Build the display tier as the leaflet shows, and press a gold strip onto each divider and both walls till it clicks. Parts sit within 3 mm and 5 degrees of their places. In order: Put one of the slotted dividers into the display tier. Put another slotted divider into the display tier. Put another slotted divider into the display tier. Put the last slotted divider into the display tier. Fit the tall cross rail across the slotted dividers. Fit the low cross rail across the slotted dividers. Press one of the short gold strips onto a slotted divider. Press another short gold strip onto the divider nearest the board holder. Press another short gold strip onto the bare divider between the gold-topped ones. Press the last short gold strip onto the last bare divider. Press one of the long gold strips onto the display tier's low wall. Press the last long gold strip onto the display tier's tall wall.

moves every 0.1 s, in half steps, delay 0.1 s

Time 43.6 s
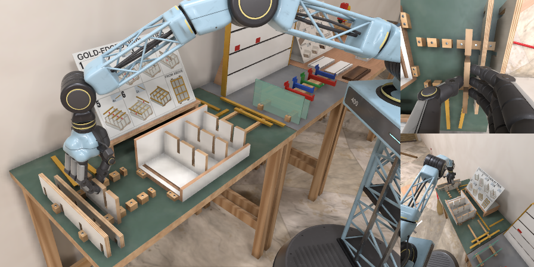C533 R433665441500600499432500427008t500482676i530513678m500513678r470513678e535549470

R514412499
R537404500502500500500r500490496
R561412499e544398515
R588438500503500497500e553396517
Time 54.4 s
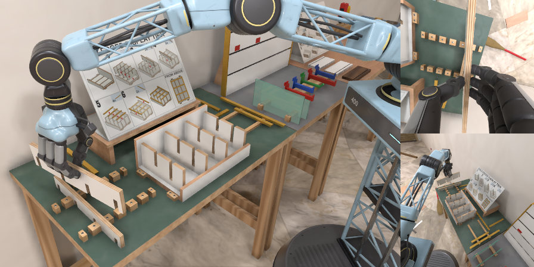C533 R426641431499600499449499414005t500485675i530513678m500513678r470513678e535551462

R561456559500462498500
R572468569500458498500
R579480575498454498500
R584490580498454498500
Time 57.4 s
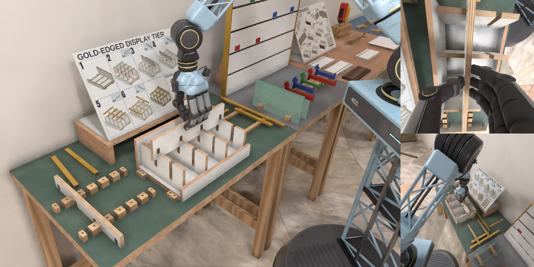C533 R500651501506600496574493433005t500485675i530513678m500513678r470513678e576502526

R500512500
R502508500
R500506500
R500506500t500536479i500476488m500478489
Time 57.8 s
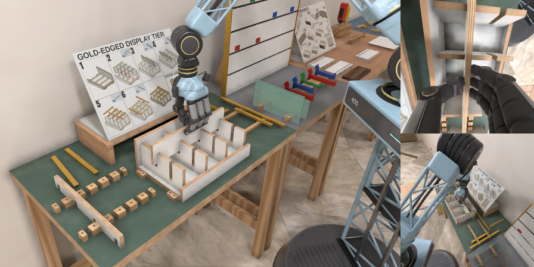C533 R500655501505600496573493432005t500485675i530513678m500513678r470513678e574504527

R500504500
hold
hold
R500504500
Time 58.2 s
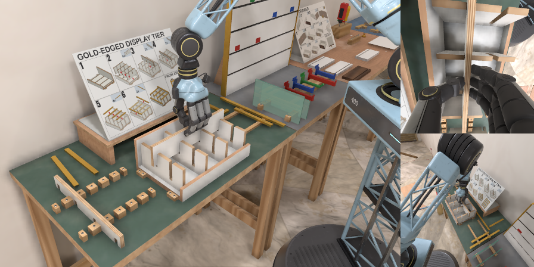C533 R500656501505600496573493432005t500485675i530513678m500513678r470513678e574504527

R500510500
R500510500500500498500
R500508500
R500508500
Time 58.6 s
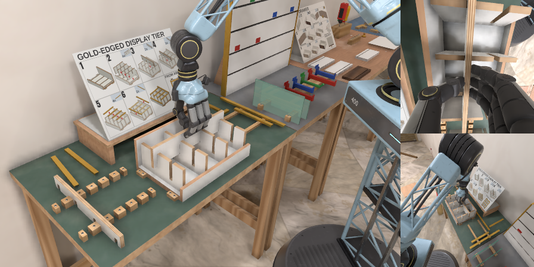C533 R500658501506600496573493432005t500485675i530513678m500513678r470513678e573505527

R500510500
R500518500
R500528500
R502536500
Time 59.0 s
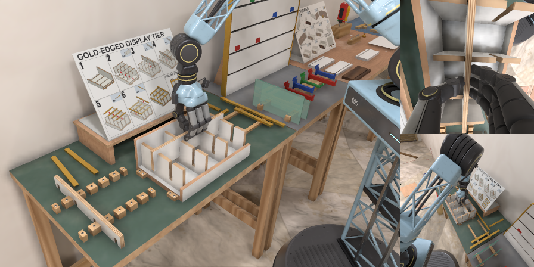C533 R499661501506600496573493432005t500485675i530513678m500513678r470513678e571507527

R502534500
R500522500
R500510500
hold
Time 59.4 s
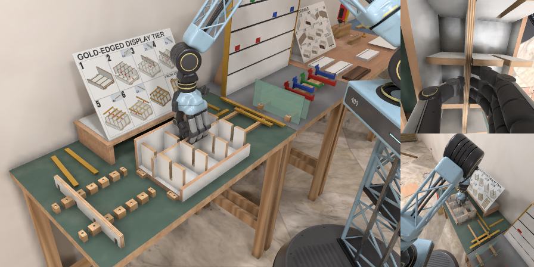C533 R499667501506600496573493432005t500485675i530513678m500513678r470513678e568511527

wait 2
Rt500519491i500487495m500488495r500488495
Rt500499500i500499500m500499500r500499500
R500498500i500501500m500501500r500501500
R500496500
Rt500500499i500501500m500501500r500501500
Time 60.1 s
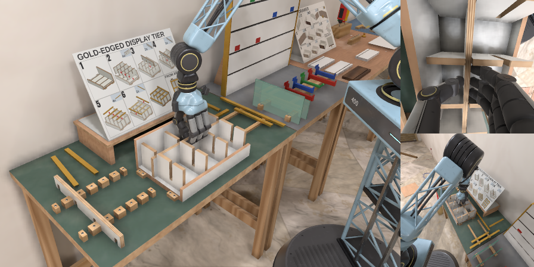C533 R500667501506600496573493432009t500482675i530515679m500515678r470514678e568511527

hold
Rt500498499i500503499m500503499r500503499
hold
R500496500t500499500i500501500m500501500r500501500
R500478500t500496500i500505500m500504500r500505500
R500456500t500497501
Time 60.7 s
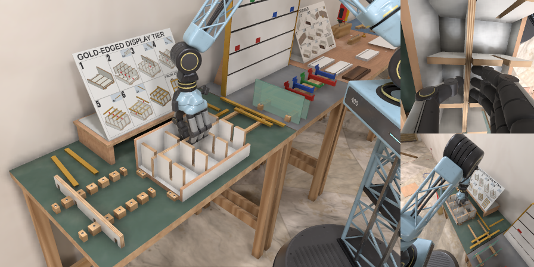C533 R499667501506600496573493432014t500480675i530517678m500517677r470517678e568511527

R500422500500504500500t500497501m500504500r500504500
R494402493500508500500t500498501
R467412470502524500500
R439440443504540499500
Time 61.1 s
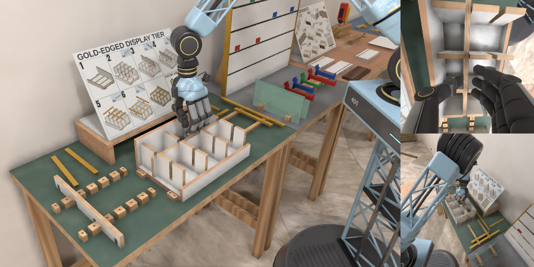C533 R499652501506600496572493431021t500477675i530521678m500521678r470521678e575502526

R414472422504552499500
R408490415504558499500
R406498414504562501500
R406500412506562501500
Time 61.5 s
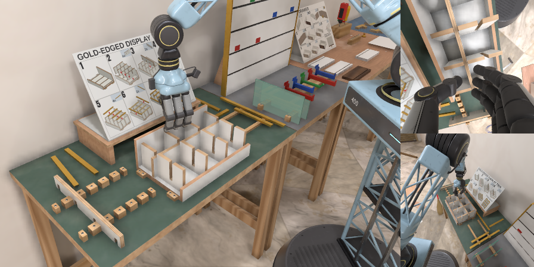C533 R484643486505600496543495410021t500477676i530522678m500521678r470521678e568503512

R406498412504562501500
R406500412505562503500
R406500414505562503500
R406500412503562503500
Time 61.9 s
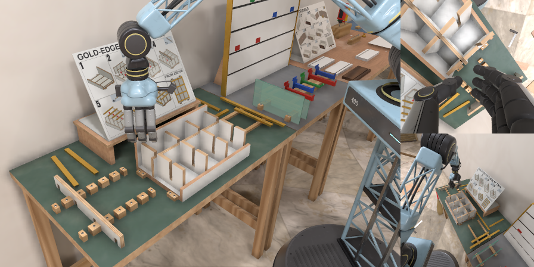C533 R464643467504600498498498400022t500477676i530522678m500521678r470521678e555512494

R406506414503562503500
R409516417503562503500
R416544424503556503500
R429572435503550505500
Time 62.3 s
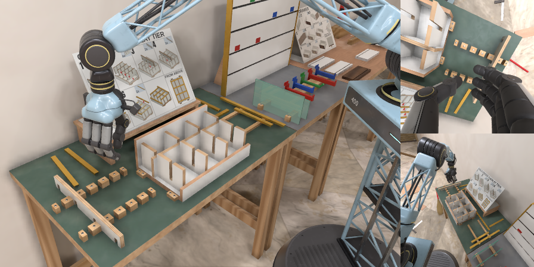C533 R444644449502600499454500411022t500477676i530522678m500521678r470521678e544526476

R454592459501534504500
R475594479501516504500
R491574496
R498550502
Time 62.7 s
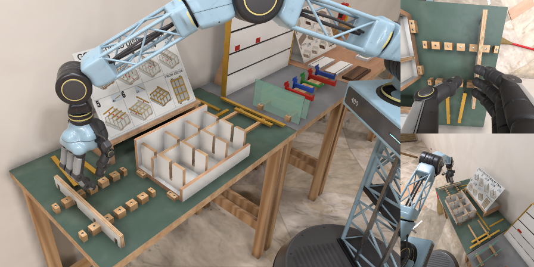C533 R433661438501600500432501426022t500477676i530522678m500521678r470521678e536547465

R501524504
R500508502
hold
hold
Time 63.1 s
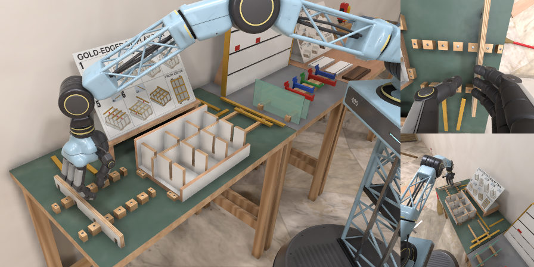C533 R433668438500600500432500426022t500477676i530522678m500521678r470521678e535550464

R500500502
hold
hold
hold
R487504486
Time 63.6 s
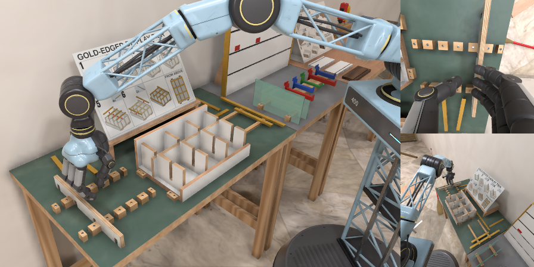C533 R433668438500600500433500426022t500477676i530522678m500521678r470521678e535550464

R474512475498502500500
R471526469
R476534474
R486536484
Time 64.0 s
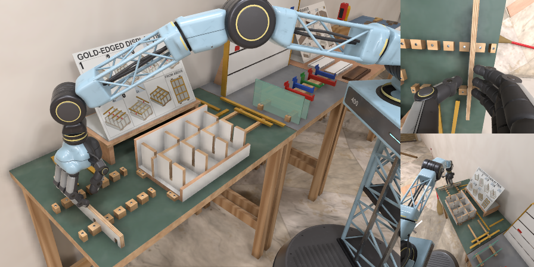C533 R428671433500600499432499427022t500477676i530522678m500521678r470521678e533558462

R495536495
R498528500
R500522500
hold
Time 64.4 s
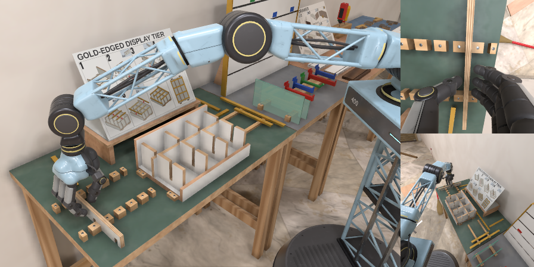C533 R427678432500600499432499427022t500477676i530522678m500521678r470521678e532567460

R502504500
R500498500
hold
Rt500501500i500499500m500499500r500499500
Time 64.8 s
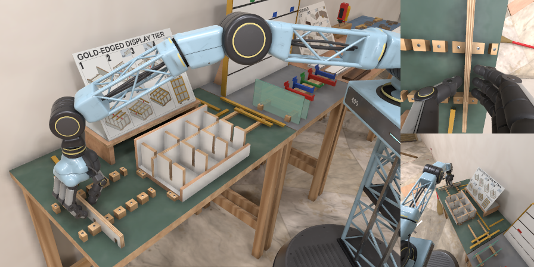C533 R427679432499600499432499427022t500477676i530522678m500521678r470521678e531568459

R502500502t500505500i500496500m500496500r500496500
hold
Rt500505500i500496500m500496500r500496500
Rt500505500i500496500m500496500r500496500
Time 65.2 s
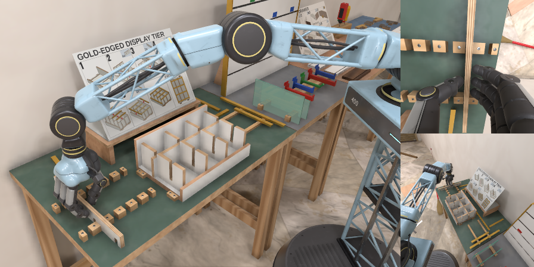C533 R427679432499600499432499427015t500480676i530519678m500518678r470518678e532567460

Rt500505500i500496500m500496500r500496500
Rt500505500i500496500m500496500r500496500
Rt500499500i500495500m500501500r500501500
Rt500514493i500493497m500493497r500493497
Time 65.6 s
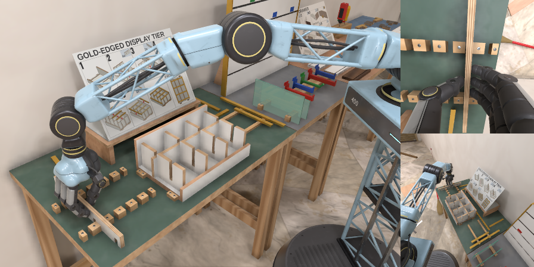C533 R427679432499600499432499427009t500483676i530515678m500515678r470515678e532567460

R500498500t500529484i500486493m500485493r500485493
R500480502t500539475i500480490m500479490r500478490
R500456502t500537477
R503424503500504500500
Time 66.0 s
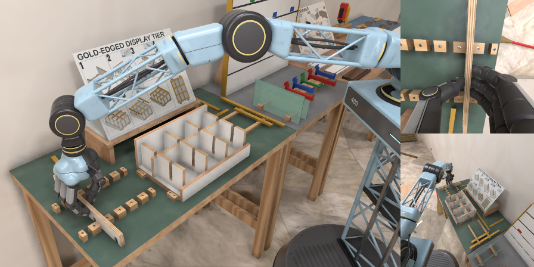C533 R427677432499600499432499427006t500486675i530514677m500514677r470515677e532566460

R509400506500510500500e514424516
R523386513502522500500e524400526
R536388525502536500500e533388530
R552406534500544500500e541382540
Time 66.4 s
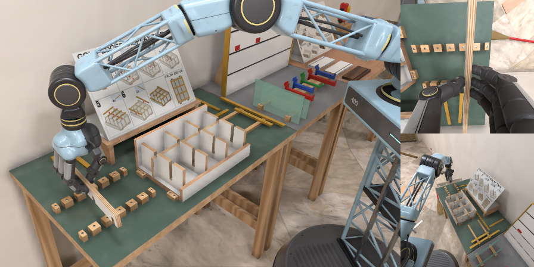C533 R431656435499600500424499435005t500486674i530514677m500514677r470515677e535550463

R566428543500546500500e548384543
R581448552500546500500e553388536
R590464559500548500500
R599480563500552500500
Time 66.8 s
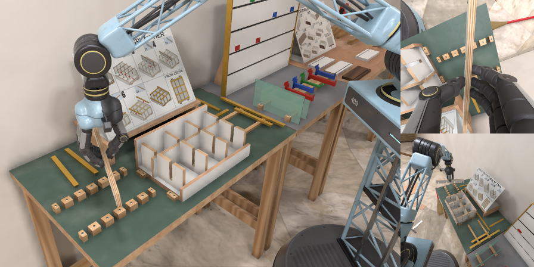C533 R445643444497600500407498464005t500486674i530514677m500514677r470515677e545525471

R602492568500554500500
R604498568500552500500
R604498568502552498500
R604498566502552498500
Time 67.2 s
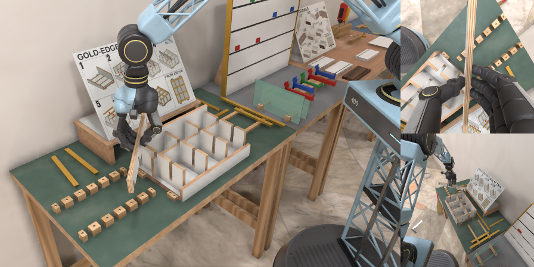C533 R467641459496600501400496503005t500486674i530514677m500514677r470515677e559505475

R604498566500552500500
R604498568500552502500
R604498568500552502500
R602498566500550500500
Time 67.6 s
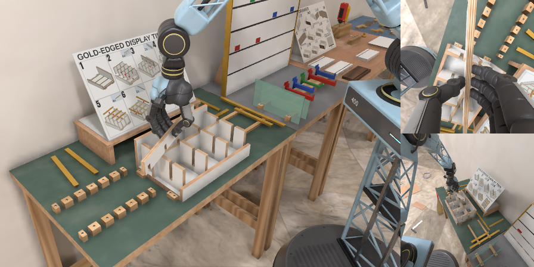C533 R489641473496600502409495541005t500486674i530514677m500514677r470515677e571492476

R602498566500546500500
R590512559500536500500
R571532544500522500500t500535478i500479490
R541544528502510498500
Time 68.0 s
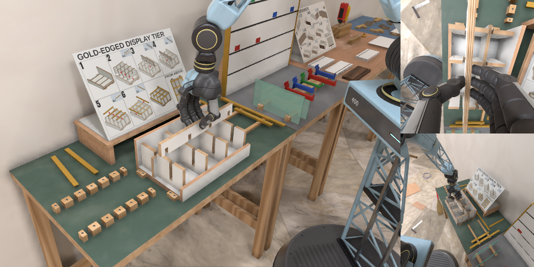C533 R509643486495600503425494566005t500486674i530514677m500514677r470515677e582483478

R517542513
R504526501
R500510498
R498500500500500500500
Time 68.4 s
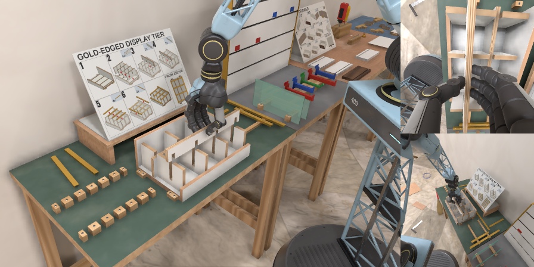C533 R513650489496600504427495568005t500486674i530514677m500514677r470515677e579485479

hold
R500500500
hold
hold
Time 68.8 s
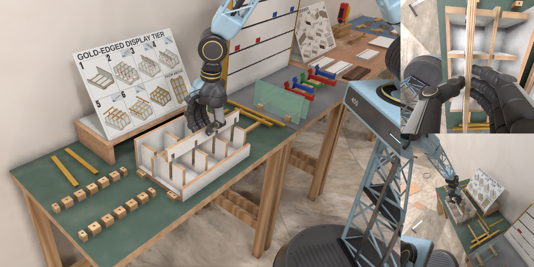C533 R512651489496600504427495568005t500486674i530514677m500514677r470515677e579486479

hold
R502510500503500503500
R506522499505500505500
R506530499
R502530500500500502500
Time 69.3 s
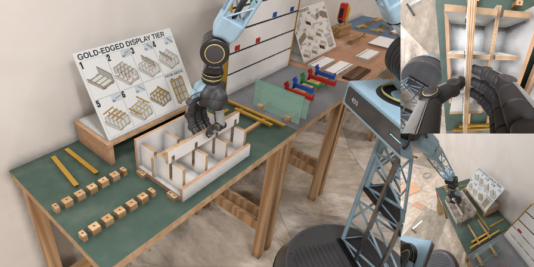C533 R513653489494600505427492568005t500486674i530514677m500514677r470515677e578486477

R500524502
R500516500
R502510498
R500508498
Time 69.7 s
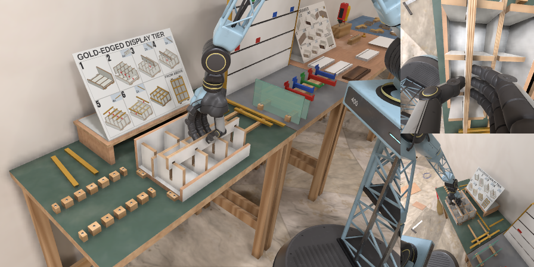C533 R513658489494600506427492568005t500486674i530514677m500514677r470515677e574489477

R500508500
R500508500
Rt500535479m500480491
hold
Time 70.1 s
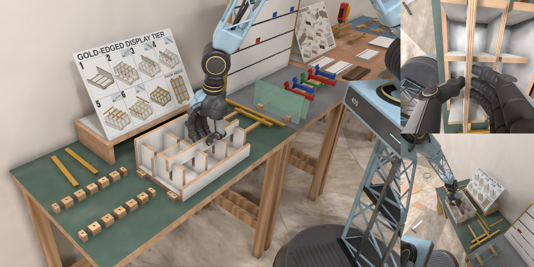C533 R513660489494600506427492568005t500486674i530514677m500514677r470515677e573490477

hold
hold
hold
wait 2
R500524502
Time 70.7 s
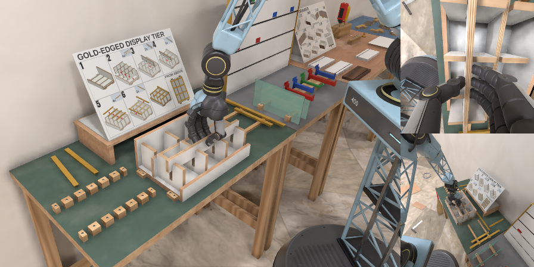C533 R513660489494600506427492568005t500486674i530514677m500514677r470515677e573491477

R500546502
R500548500
R500534500
R502520500
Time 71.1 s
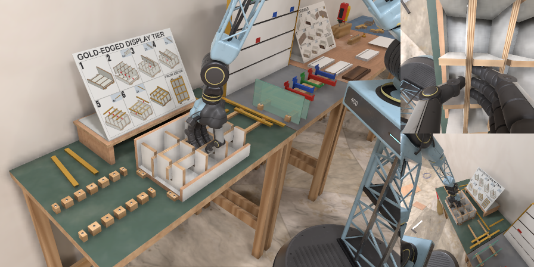C533 R513668489494600506427492568005t500486674i530514677m500514677r470515677e568495477

R500512500
R500508500
R500508500
R500518500
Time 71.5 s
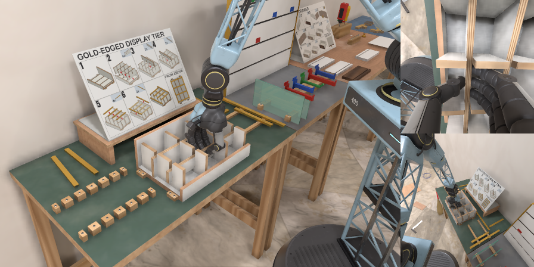C533 R513671489494600506427492568005t500486674i530514677m500514677r470515677e565498477

R500528500
R500522500
R500510500
hold
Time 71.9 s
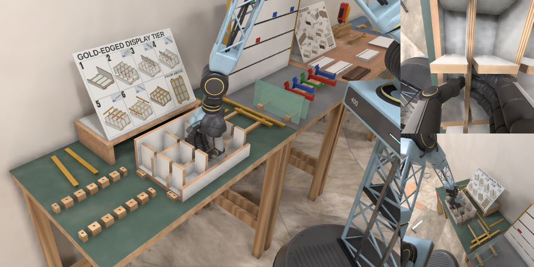C533 R513676489494600506427492568005t500486674i530514677m500514677r470515677e562501477

R500502500t500534480i500478489r500478490
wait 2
Rt500518491i500489495m500489496r500489495
R502500500t500501500i500500501m500499500r500499500
R502498500t500499500i500501500m500501500r500501500
R500496500
Rt500500499i500500499m500501499r500501499
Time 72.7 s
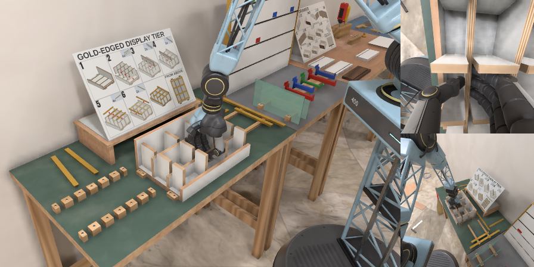C533 R513676489494600506427491568009t500484675i530516678m500516678r470516678e562501477

Rt500500499i500501499
Rt500499500m500501500r500501500
Rt500500499i500501500
R500494500
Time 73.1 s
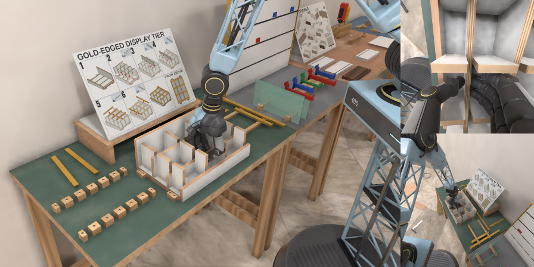C533 R513675489494600506427492568011t500483675i530517677m500517677r470517677e562501477

R500472500
R500448500m500499500e536464507
R500426500t500499500
R502420502t500498501i500501500m500501500
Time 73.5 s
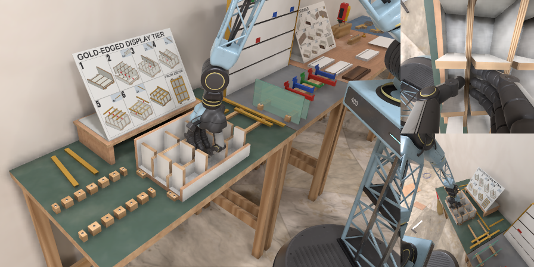C533 R513670489493600506427491568011t500483674i530517677m500517677r470518677e566497477

R500434502t500497502r500501501
R500456500t500497502i500501501m500502501
R498480500
hold
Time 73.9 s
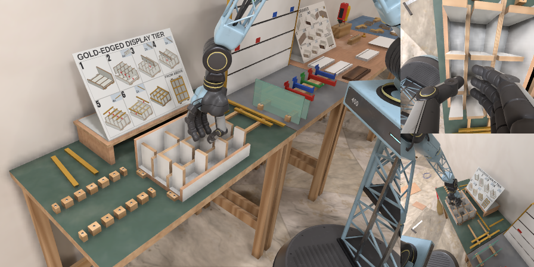C533 R513656489493600506427491568015t500481675i530518678m500518677r470519678e576488478

Rt500499500
hold
Rt500499500i500501500r500501500
Rt500489504i500516504m500510503r500516504
Rt500466508i500539506m500533507r500552505
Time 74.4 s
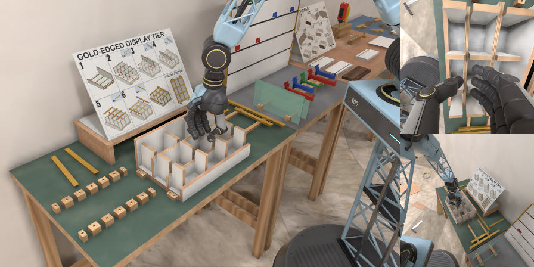C533 R513655489494600506427492568017t500479676i530519678m500519678r470519678e576488478

Rt500443504i500585491m500556503r500583492
Rt500442498i500588477m500560497r500584478
Rt500454492m500542493r500550480
Ri500529482r500521487
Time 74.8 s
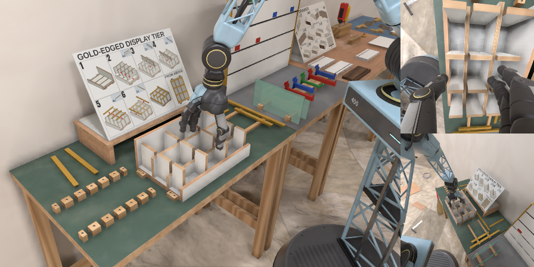C533 R513655489494600506427492568113t500433683i530593677m500569684r470595677e576488478

Ri500512491r500513490
Rr500511491
R500496500t500500499m500499499
R500480502t500504500m500495500r500502498
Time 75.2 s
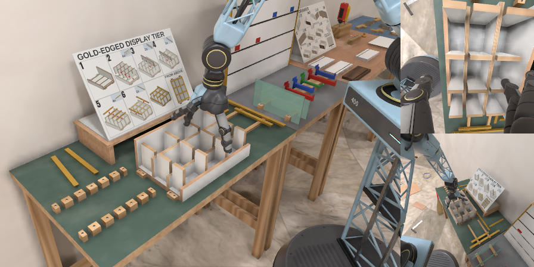C533 R513655489494600506427492568153t500408676i530624658m500590678r470623659e576488478

R502464508500502500500t500507500m500492500
R506456536500508500500t500509500m500490500
R508460568498518498500t500511500m500490500
R511476598498536498500t500510500m500490500
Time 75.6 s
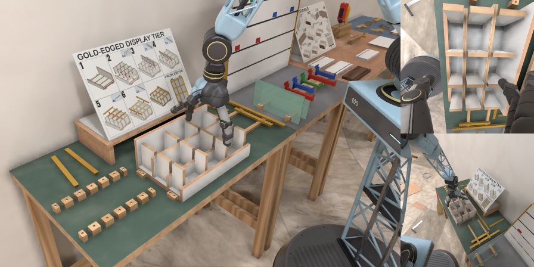C533 R513649492494600506429491570143t500415676i530625657m500581678r470622660e581484479

R511492612497554497500t500508500m500490500
R512500616497564497500t500506500m500489500
R513500618497568497500t500506500m500489500
R516500621497570497500t500506499m500489500
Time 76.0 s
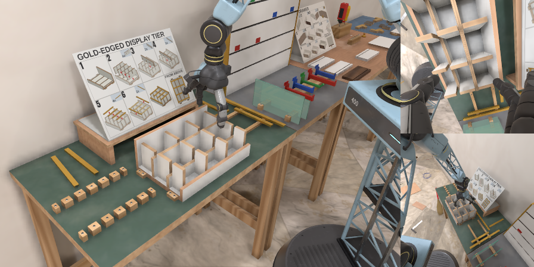C533 R516646514497600505457495590120t500425677i530625657m500569678r470622660e582484487

R513500620499570496500t500507499m500489500
R513500618501568496500t500508499m500489500e476524534
R515500618503568495500t500509500m500495500e473528534
R515500619503570495500t500509500m500495500
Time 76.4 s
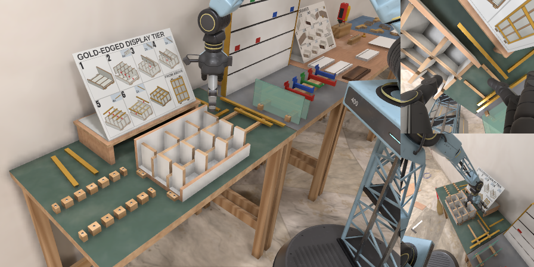C533 R518646539503600503508497600099t500433676i530625657m500555678r470622660e577489495

R513502620505570495500t500509500
R513500618505568495500t500509500
R513500618505568495500t500502500m500492499r500502498
R515502619507568494500t500515499i500497503m500471495r500499500
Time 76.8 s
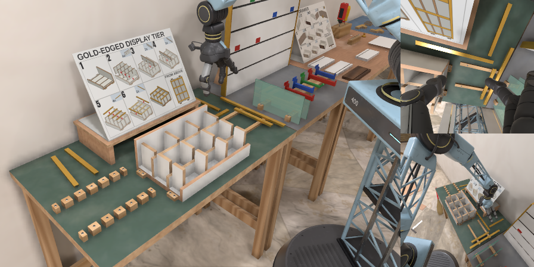C533 R521646565508600502556494582086t500442676i530625657m500551678r470622660e570496502

R515508618509568494500t500499500i500500499m500501500r500503497
R514522614509570494500t500501500i500500499
R512540606509568494500t500499500i500502498m500514502
R510568588509560494500t500501500m500507500r500503497
